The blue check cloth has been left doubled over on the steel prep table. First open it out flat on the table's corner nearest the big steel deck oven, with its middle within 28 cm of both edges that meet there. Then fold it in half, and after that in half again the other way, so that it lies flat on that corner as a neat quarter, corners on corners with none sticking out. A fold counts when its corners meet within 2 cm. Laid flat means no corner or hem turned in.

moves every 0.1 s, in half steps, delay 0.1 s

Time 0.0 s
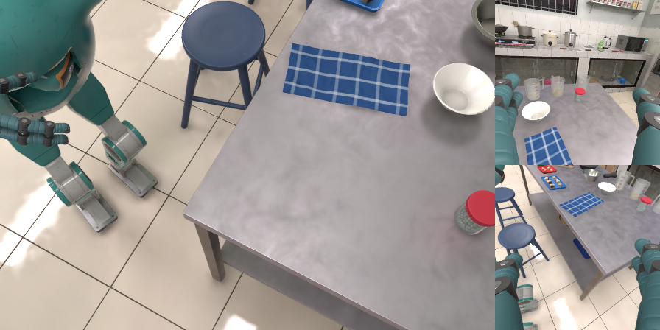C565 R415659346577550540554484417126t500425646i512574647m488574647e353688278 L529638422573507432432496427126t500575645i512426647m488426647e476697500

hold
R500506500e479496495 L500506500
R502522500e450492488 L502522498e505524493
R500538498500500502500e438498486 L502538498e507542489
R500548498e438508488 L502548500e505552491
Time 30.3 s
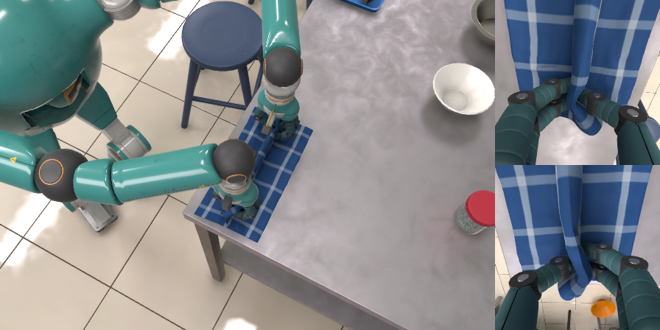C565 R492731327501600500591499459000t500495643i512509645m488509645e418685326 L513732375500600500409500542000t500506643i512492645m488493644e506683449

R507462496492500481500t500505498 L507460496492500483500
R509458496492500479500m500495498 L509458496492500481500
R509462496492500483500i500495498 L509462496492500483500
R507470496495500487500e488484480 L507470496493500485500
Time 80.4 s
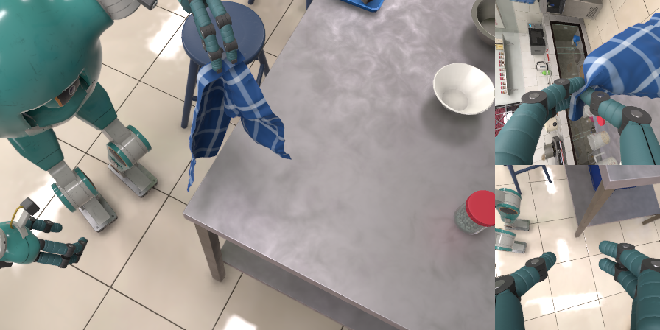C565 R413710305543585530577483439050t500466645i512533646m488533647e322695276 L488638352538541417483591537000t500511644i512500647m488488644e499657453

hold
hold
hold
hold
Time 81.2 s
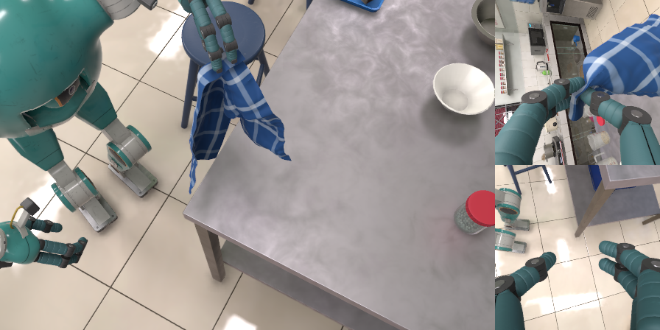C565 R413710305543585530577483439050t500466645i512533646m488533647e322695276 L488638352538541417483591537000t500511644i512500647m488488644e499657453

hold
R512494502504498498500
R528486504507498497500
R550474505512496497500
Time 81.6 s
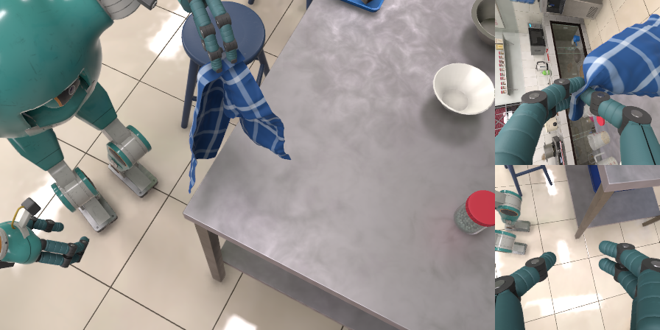C565 R414709305543584532578483439050t500466645i512533646m488533647e323696276 L488638352538541417483591537000t500511644i512500647m488488644e499657453

R568462506517494495500
R580456509521492493500
R587454511523492492500
R591452509523492492500
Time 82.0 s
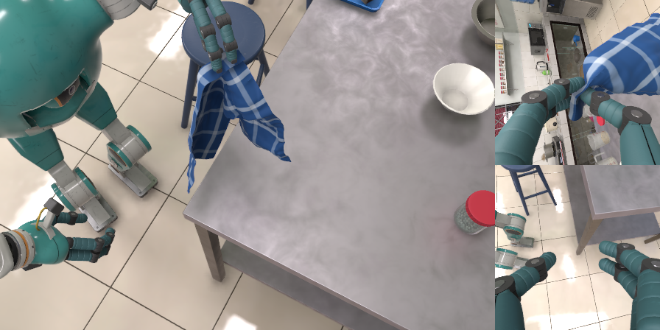C565 R432699307544576548581490442050t500466645i512533646m488533647e345699274 L488638352538541417483591537000t500511644i512500647m488488644e499657453

R591452509523492492500
R590452512523492492500
R590452512523492492500
R589452510523494492500
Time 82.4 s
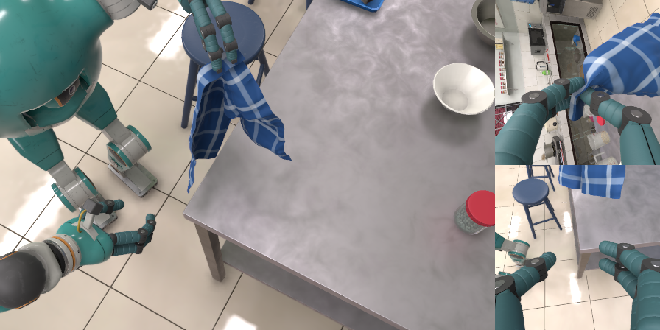C565 R450690310544565562584495446050t500466645i512533646m488533647e362698277 L488638352538541417483591537000t500511644i512500647m488488644e499657453

R586454509523494492500
R573462508519494494500
R554472505514496496500
R534482503507498497500
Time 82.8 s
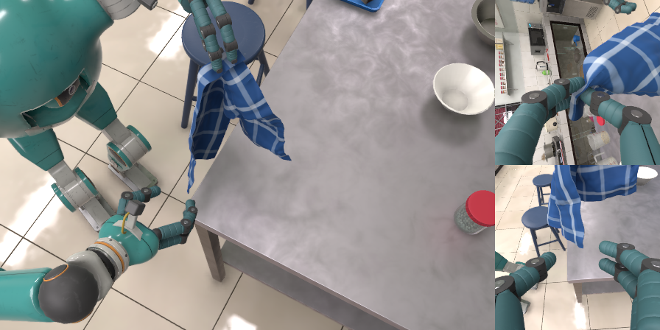C565 R467680312543553573587500450050t500466645i512533646m488533647e380693284 L488638352538541417483591537000t500511644i512500647m488488644e499657453

R518492501506500498500
R506498499
hold
hold
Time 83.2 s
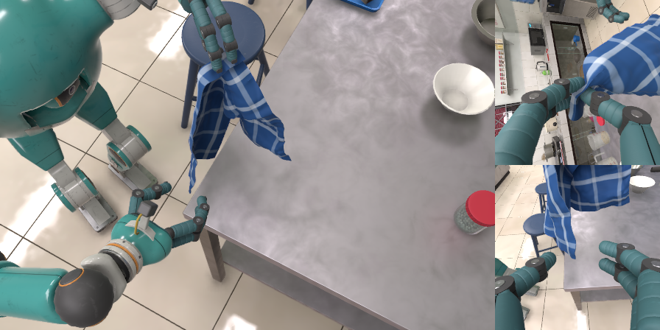C565 R470679313543550576587501451050t500466645i512533646m488533647e385691286 L488638352538541417483591537000t500511644i512500647m488488644e499657453

R504508516500494500500t500504500i500496500m500496500
R510516533500488500500m500495500
R512520545500484500500t500505500i500496500m500495500
R513522547500482500500t500505500i500496500m500495500
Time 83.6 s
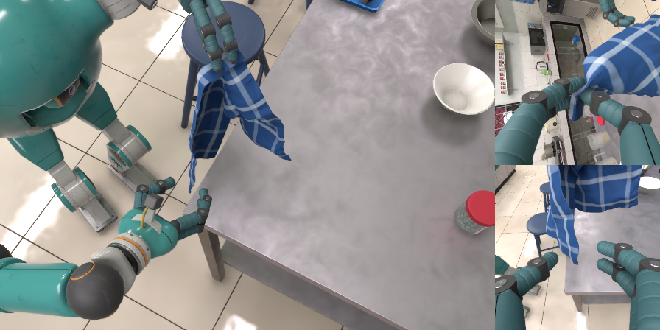C565 R471681317538550578590500456043t500469645i512530646m488530647e387692288 L488638352538541417483591537000t500511644i512500647m488488644e499657453

R511520541500484500500t500505500i500496500m500495500
R509516531500488500500t500505500i500496500m500495500
R504508516499492498500t500504500i500496500m500495500
Rt500504500i500496500m500495500
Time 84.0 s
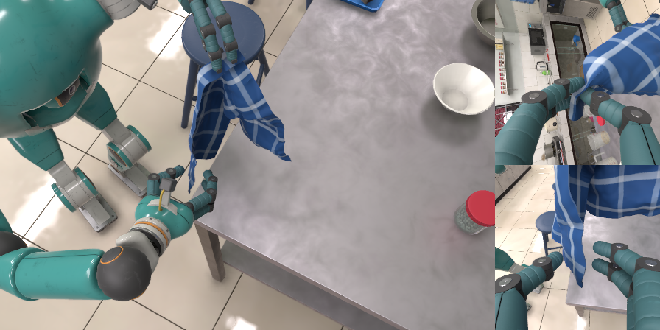C565 R473685325530550582594500466033t500475645i512525646m488524647e392693292 L488638352538541417483591537000t500511644i512500647m488488644e499657453

R500500500t500504500i500496500m500495500
Rt500504500i500496500m500495500
Rt500504500i500496500m500495500
Rt500504500i500496500m500495500
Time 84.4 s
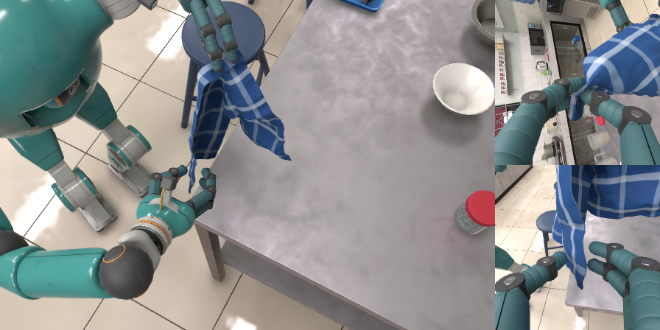C565 R473685325529550582594500466023t500480645i512521646m488519647e393693292 L488638352538541417483591537000t500511644i512500647m488488644e499657453

Rt500504500i500496500m500495500
Rt500504500i500496500m500495500
Rt500504500i500496500m500495500
Rt500504500i500496500m500495500
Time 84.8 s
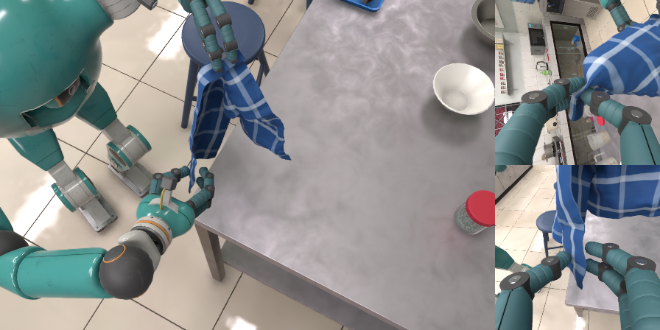C565 R473685325529550582594500466013t500485645i512516646m488513647e393693292 L488638352538541417483591537000t500511644i512500647m488488644e499657453

Rt500504500i500496500m500495500
Rt500504500i500496500m500495500
Rt500504500i500496500m500495500
Rt500504500i500496500
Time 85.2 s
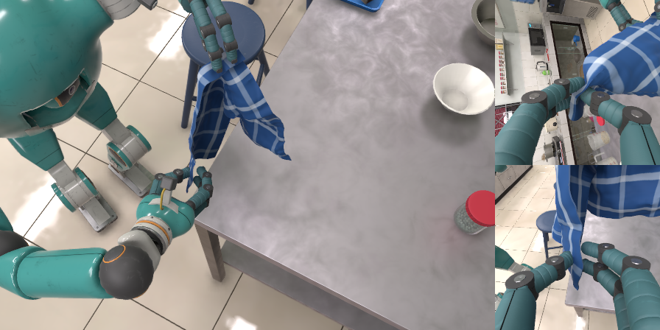C565 R473685325529550582594500466003t500489645i512512646m488507647e393693292 L488638352538541417483591537000t500511644i512500647m488488644e499657453

Rt500504500i500496500m500494499
Rt500504500i500496500
Rt500504500i500496500m500495500
Rt500505500i500495500
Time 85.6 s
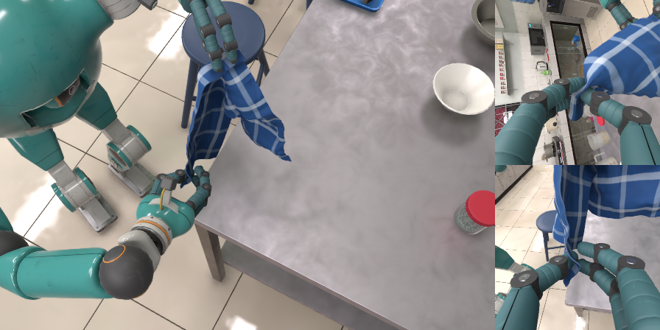C565 R473685325529550582594500466000t500492646i512507647m488504648e393693292 L488638352538541417483591537000t500511644i512500647m488488644e499657453

Rt500506499i500495500
Rt500502499i500494500
Rt500505498i500497499m500495498
Rt500510496i500494497m500491496
Rt500514493i500491495m500488494
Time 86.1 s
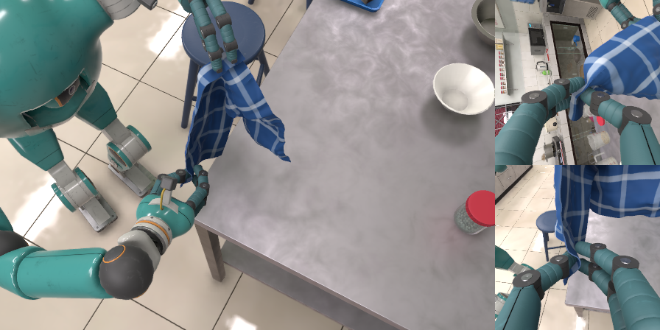C565 R473685325529550582594500466000t500492647i512505648m488504648e393693292 L488638352538541417483591537000t500511644i512500647m488488644e499657453

Rt500516492i500489494m500487493
hold
Ri500489495
hold
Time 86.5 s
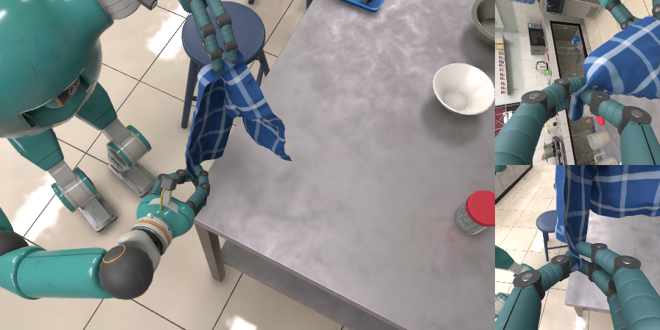C565 R473685325529550582594500466000t500494646i512506647m488503648e393693292 L488638352538541417483591537000t500511644i512500647m488488644e499657453

hold
hold
hold
hold
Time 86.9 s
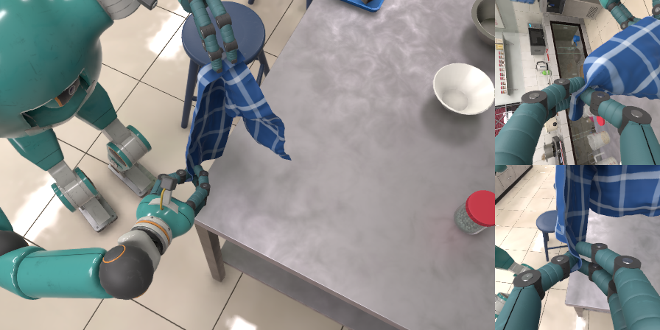C565 R473685325529550582594500466000t500494646i512506647m488503648e393693292 L488638352538541417483591537000t500511644i512500647m488488644e499657453

hold
R502498499498502501500 L503502501
R504496500493504499500 L505504502500498500500
R507492501488506497500 L510508504501494502500
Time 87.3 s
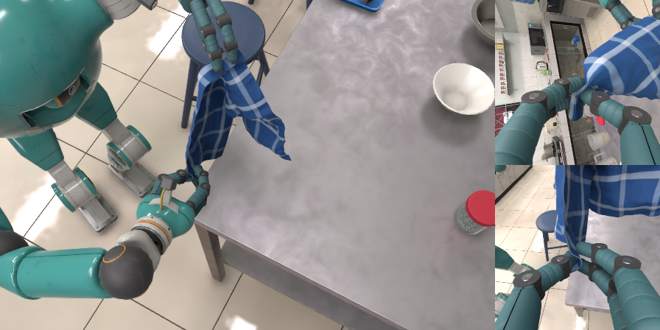C565 R474685325530550581594500466000t500494646i512506647m488503648e393693292 L488638352538541417483591537000t500511644i512500647m488488644e499657453

R509488501485508495500 L514514507503492503500
R513484499480510493500 L522520510503488503500
R518480501474512489500 L528524514503486503500
R520478500469514489500 L529524518503484503500
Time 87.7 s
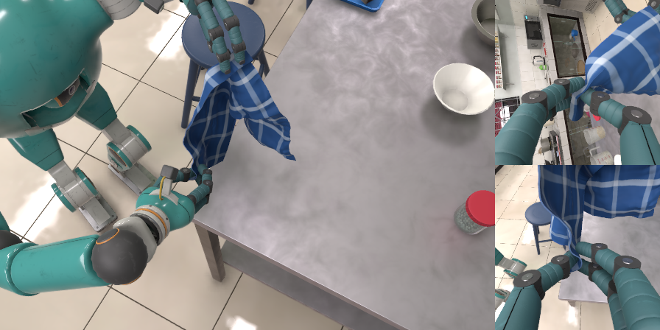C565 R476682325538560571591490460000t500494646i512506647m488503648e393688291 L493642354543543421479590537000t500511644i512500647m488488644e499658455

R520480500470516491500e492464497 L529524516503484503500
R522480500470516491500e496462500 L530526513503484503500
R522480500469516489500e499466503 L530526515503484503500
R520478502469516489500e500468504 L531526517503484503500
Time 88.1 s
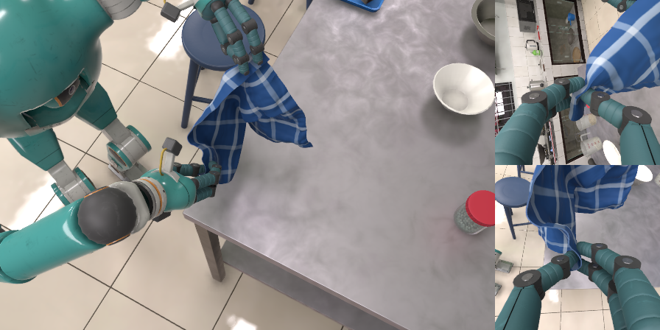C565 R481678325548570553586476454000t500494646i512506647m488503648e392682291 L498647357550545426473589537000t500511644i512500647m488488644e499659457

R520478502471514488500e500464504 L530526515503484503500
R520482500472514490500e503466507 L530526515503484503500
R520482500470516491500 L530526515504484505500
R520480502469516489500 L530524515504484505500
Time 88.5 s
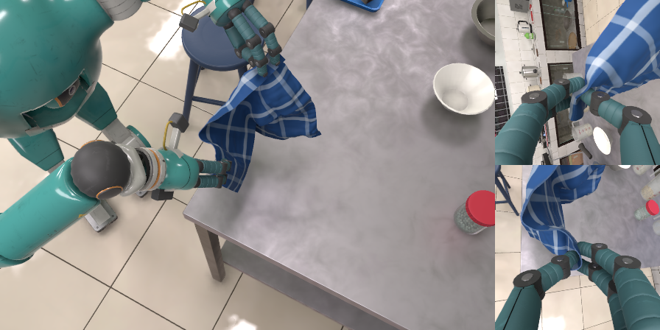C565 R485674324558575531578459453000t500494646i512506647m488503648e392674293 L505653361558548434467588535000t500511644i512500647m488488644e499661459

R521480504469514489500 L530524515503484503500
R522482501470514491500 L530526513503484503500
R522484501470516491500 L530528513503484503500
R522484500469516489500 L530526515503484503500
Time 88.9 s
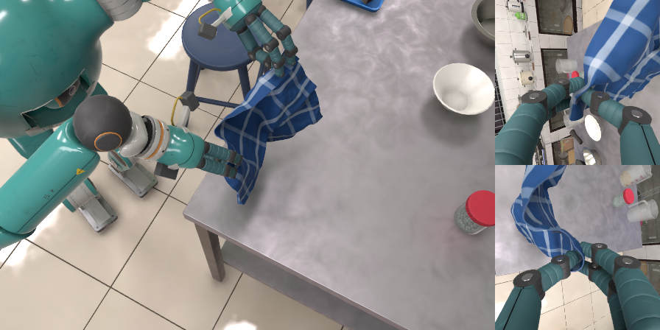C565 R491669324567574503568441456000t500494646i512506647m488503648e395666297 L513659365564552444459585533000t500511644i512500647m488488644e499662461

R522484500469514489500 L530524515503484503500
R522486500470514491500 L531522511503484503500
R523488497472516490500 L532520508503484503500
R523490497471516488500 L532518504503484503500
